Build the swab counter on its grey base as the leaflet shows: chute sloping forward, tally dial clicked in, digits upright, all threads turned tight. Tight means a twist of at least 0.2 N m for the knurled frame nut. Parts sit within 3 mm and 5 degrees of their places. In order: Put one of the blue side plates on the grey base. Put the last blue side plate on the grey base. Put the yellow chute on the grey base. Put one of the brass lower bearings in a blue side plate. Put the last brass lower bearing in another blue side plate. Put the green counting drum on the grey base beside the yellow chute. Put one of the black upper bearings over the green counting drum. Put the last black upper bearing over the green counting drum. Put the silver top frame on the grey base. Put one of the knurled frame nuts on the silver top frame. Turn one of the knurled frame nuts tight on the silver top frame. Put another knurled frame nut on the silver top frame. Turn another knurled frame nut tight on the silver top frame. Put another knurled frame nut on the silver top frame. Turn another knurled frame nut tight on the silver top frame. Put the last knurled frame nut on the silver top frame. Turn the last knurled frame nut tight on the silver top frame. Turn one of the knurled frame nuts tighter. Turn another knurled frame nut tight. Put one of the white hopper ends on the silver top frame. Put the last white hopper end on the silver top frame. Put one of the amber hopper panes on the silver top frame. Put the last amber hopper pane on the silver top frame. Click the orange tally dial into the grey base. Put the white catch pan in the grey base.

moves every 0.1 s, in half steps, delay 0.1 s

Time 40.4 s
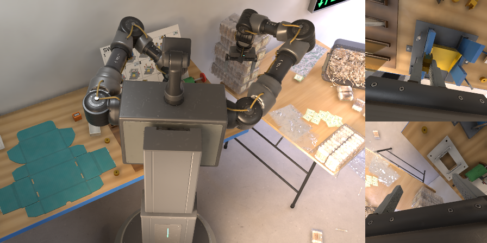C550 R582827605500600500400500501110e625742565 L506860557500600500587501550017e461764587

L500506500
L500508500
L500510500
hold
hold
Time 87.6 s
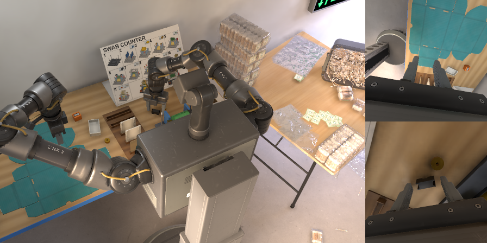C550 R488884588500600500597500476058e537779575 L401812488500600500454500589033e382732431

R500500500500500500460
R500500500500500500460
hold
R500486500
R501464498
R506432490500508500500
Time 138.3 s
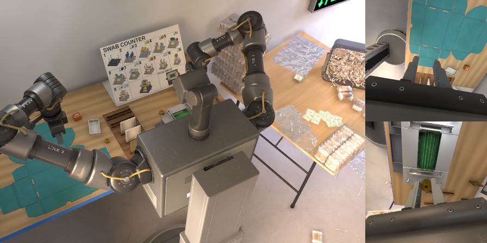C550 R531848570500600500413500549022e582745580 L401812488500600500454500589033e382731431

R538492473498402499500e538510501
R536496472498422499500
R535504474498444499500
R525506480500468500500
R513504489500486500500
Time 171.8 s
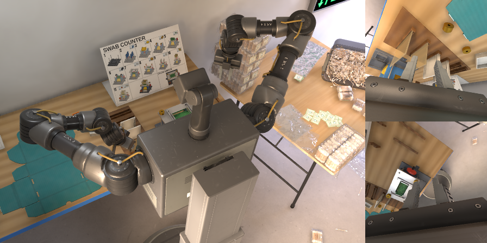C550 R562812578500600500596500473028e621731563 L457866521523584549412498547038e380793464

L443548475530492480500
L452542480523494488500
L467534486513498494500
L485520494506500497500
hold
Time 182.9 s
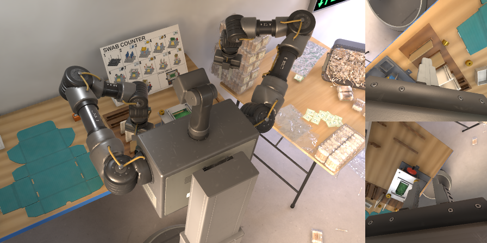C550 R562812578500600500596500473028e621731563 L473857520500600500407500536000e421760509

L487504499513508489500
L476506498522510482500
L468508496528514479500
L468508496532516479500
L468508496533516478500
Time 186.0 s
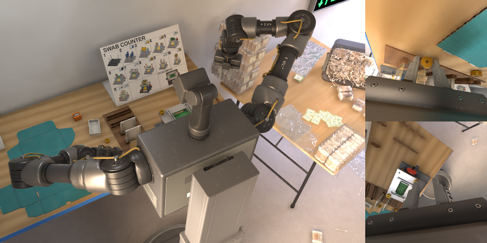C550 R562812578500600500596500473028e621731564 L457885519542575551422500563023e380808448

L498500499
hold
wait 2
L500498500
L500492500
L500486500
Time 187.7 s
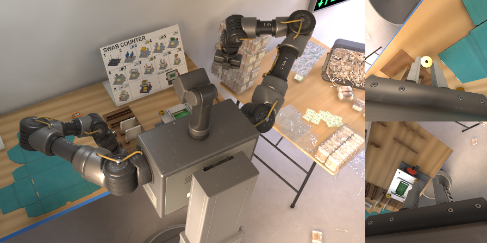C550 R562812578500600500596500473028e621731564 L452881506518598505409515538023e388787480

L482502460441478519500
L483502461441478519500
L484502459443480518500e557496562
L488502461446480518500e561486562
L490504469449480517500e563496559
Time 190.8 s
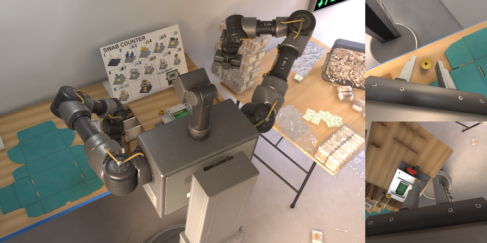C550 R562812578500600500596500473028e621731563 L447880494503586448402512514044e407778501

L499494502541528489500
L499494502542530491500
L502492501541530493500
L502492501540528495500
L499494502536526497500
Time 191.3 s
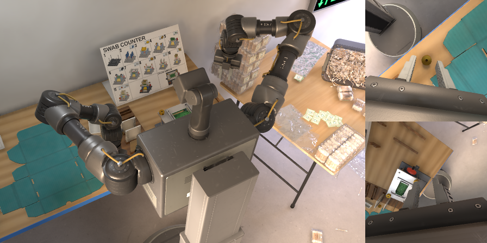C550 R562812578500600500596500473028e621730564 L447878494501598480410509542044e398776493

L498496499529522498500
L500496500521518500500
L500498500513510501500
L500500500506504501500
hold
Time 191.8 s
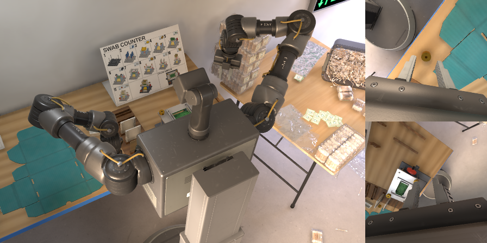C550 R562812578500600500596500473028e621730564 L447878494500600500417500556044e395776490

hold
hold
hold
L500520500500502500503
L500540500
L498546499
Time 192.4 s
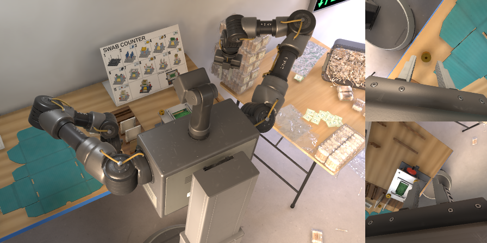C550 R563812578500600500596500473028e621730564 L447881494500600500418500557047e395780490

L498536499e503528499
L501520498
L502508501
hold
hold
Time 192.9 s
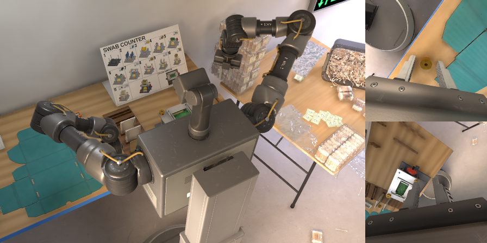C550 R562812578500600500596500473028e621731564 L447886494500600500418500557047e395784490

hold
L498500499500500500471
hold
hold
hold
hold
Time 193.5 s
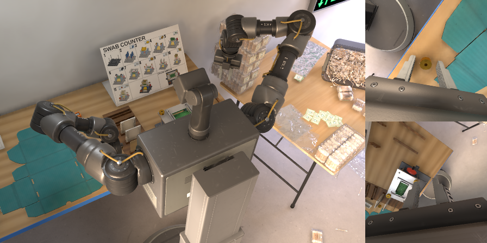C550 R562812578500600500596500473028e621731564 L447886494500600500418500557043e395784489

hold
hold
hold
L501494498
L501488498500500500494
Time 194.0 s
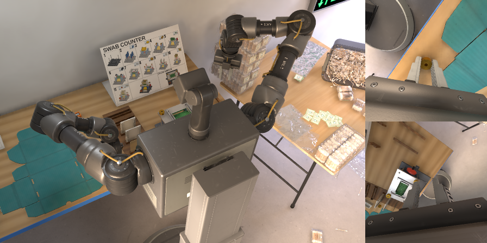C550 R562812578500600500596500473028e621731564 L447886494500600500418500557023e395784489

L500478504
L496468516
L495468518
L497482510
hold
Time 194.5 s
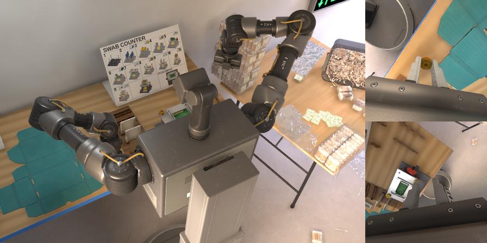C550 R562812578500600500596500473028e621731564 L446880496500600500418500557023e395778490

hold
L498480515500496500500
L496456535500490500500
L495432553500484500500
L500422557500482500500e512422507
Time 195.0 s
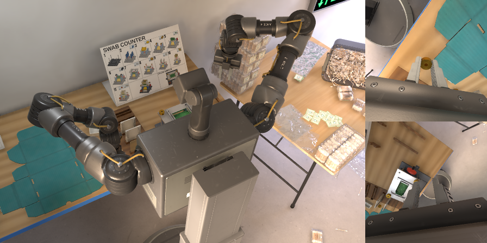C550 R562812578500600500596500473028e621731564 L446873502500600500414500552023e395771490

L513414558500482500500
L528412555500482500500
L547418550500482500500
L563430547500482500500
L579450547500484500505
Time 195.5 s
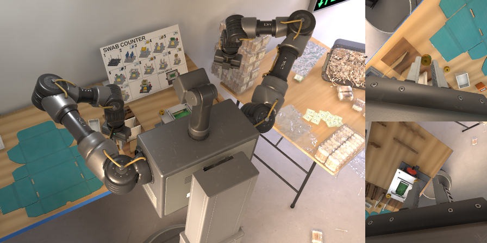C550 R562812578500600500596500473028e621731563 L454853515500600501407500538019e404753496

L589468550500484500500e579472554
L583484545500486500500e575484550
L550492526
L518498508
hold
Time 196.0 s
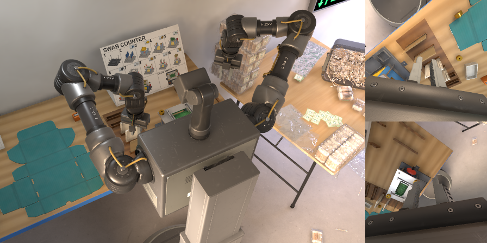C550 R563813578500600500596500473028e621731564 L469848524499600500404499529019e419750505

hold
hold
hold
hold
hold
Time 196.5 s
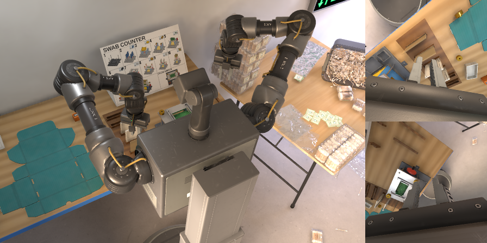C550 R563812578500600500596500473028e621731563 L469848524500600500404500529019e418750505

L480514511500496500528
L457532524500492500500
L430554538500486500500
L413566547500482500500
L400574547500478500500
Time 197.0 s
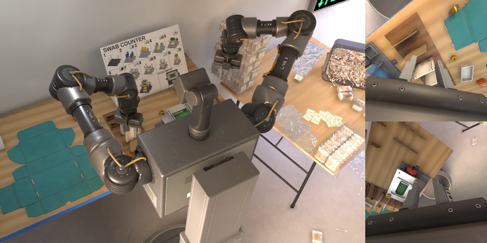C550 R562812578500600500596500473028e621731563 L457857531500600500402500521047e412758503

L397576543500478500500e459554479
L405574538500480500500e469548482
L419570537502484501500
L442556529502488501500
L461542519
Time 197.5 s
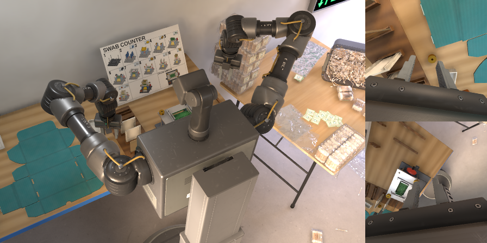C550 R562812578500600500596500473028e621731563 L436875540500600499400500506047e405770500

L481522510
L494508503
hold
hold
hold
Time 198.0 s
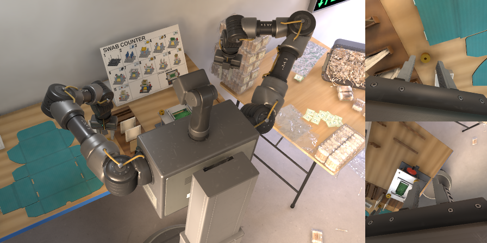C550 R562812578500600500596500473028e621731563 L433878541500600500400500505047e405773500

hold
L500520504
L501538505
L502546504
L501536503
hold
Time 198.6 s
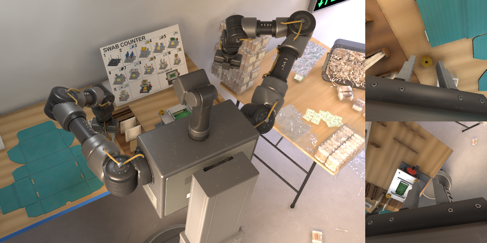C550 R562812578500600500596500473028e621731563 L433885542500600500400500505047e407779501

L498506499
hold
hold
hold
L500500500501502498460
L500500500501502498460
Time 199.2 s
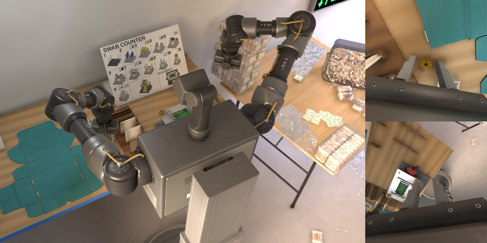C550 R562812578500600500596500473028e621731563 L433886542500600500400500505047e406779501

L500500500500500500460
L500500500500500500467
hold
L500500500500500500500
L501486498
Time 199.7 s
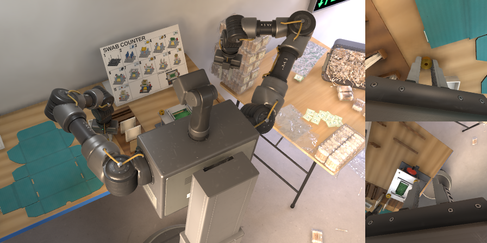C550 R562812578500600500596500473028e621731563 L433886542500600500400500506023e406780501

L503460499
L518430501e500446500
L543408501e510428506
L572400502
L593404502499502502500
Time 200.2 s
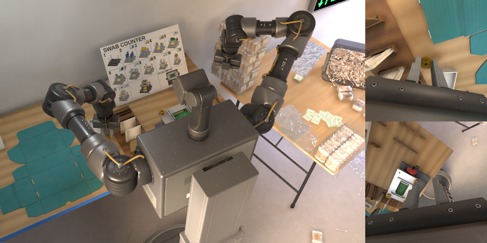C550 R562812578500600500596500473028e621731563 L439872542500600501400500506023e408767501

L611422503
L621444502498504499500
L630458502e581476544
L632464502498504499500e594474544
L634464503
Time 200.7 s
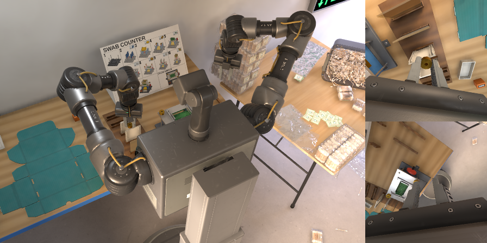C550 R562812578500600500596500473028e621731563 L467856543500600500400500508023e426758511

L634464503500504500500
L630466502
L616470502501502498500
L597480503501502498500
L571496501
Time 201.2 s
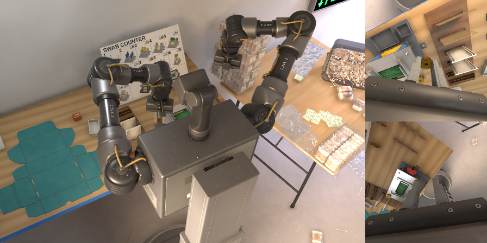C550 R563812578500600500596500473028e621731563 L499848544500600500401500510023e450755518

L544504500
L521504500
hold
hold
L498500499
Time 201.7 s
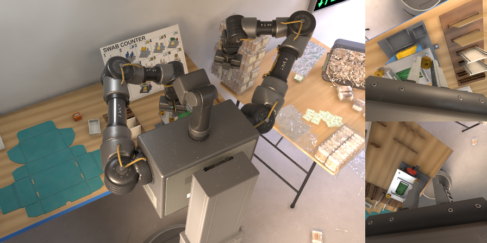C550 R562812578500600500596500473028e621731563 L507848544500600500401500511023e455756519

L498502499e503494499
L499516502
L498528503
L498532503
L499524502
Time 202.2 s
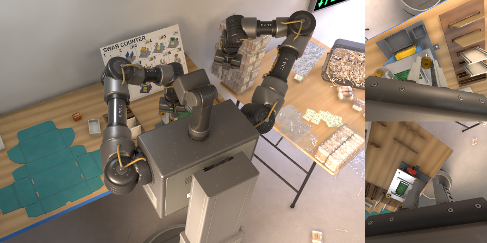C550 R562812578500600500596500473028e621731563 L506852544500600500401500511023e455759520

L500516500
L498512499
L498508499
L498506499
L500506500
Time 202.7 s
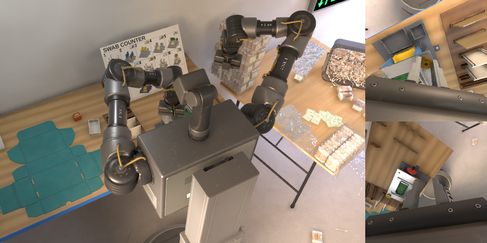C550 R562812578500600500596500473028e621731563 L506855545500600500401500511023e455761520

L500508500
L501510498499500502500
L501512498501508503500
L500510500502546501500
L498506499500590500500e511478497
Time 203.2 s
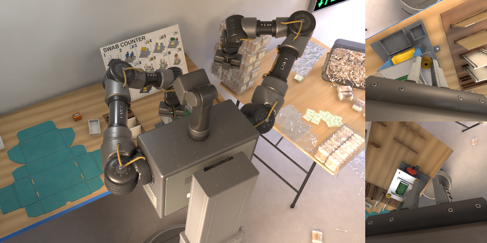C550 R562812578500600500596500473028e621731563 L506858545499600500401499515023e457762520

L498502499500614500500
L498502499500622500500
L498502499499622502500e505488499
L498502499499622502500
L498502499500622500500e504498500
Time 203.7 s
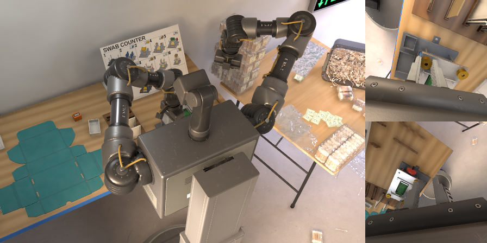C550 R563812578500600500596500473028e621731563 L506858545500600500457500590023e459757520

L498502499502622501500e497504501
L498502499502622501500
L498502499500622500500e497504501
L498502499500622500500
L498502499500624500500e497504501
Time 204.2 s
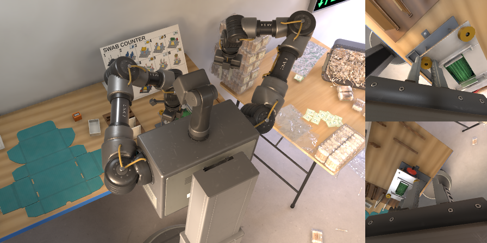C550 R563812578500600500596500473028e621731563 L506858544500600500557500582023e459757520

L498502499502622501500e500502500
L498502499500622500500e493506501
L498502499500622500500e497504501
L498502499500622500500e500500500
L498502499500622500500e500500500
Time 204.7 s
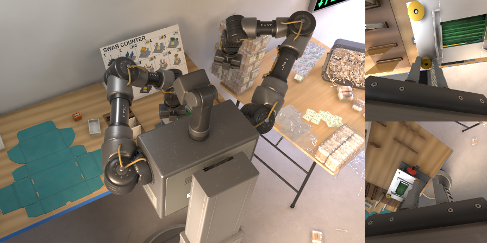C550 R562812578500600500596500473028e621731563 L506858544500600500600500492022e459757520

L498502499500624500500e500500500
L498502499500622500500e497504501
L498502499500622500500e500500500
L498502499500622500500e500500500
L498502499500616500500e502502501
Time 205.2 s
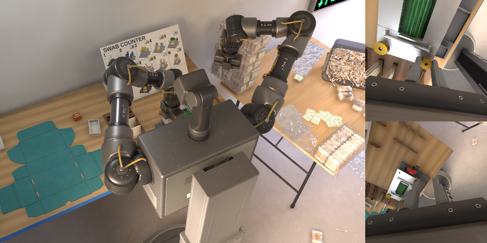C550 R562812578500600500596500473028e621731563 L506858544500600500543500409022e459756520

L498502499500576500500
L498502499500534500500
hold
hold
hold
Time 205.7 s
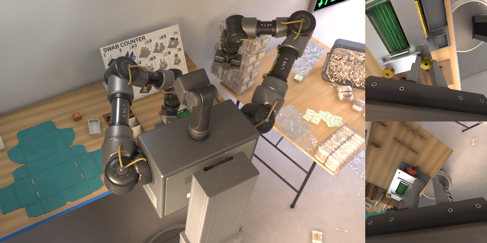C550 R563812578500600500596500473028e621731563 L506858545500600500498500400022e459756520

L500494500500486500510
L500488500500470500506
L500486500500434500500
L500486500502402501500
L499496497500380500500
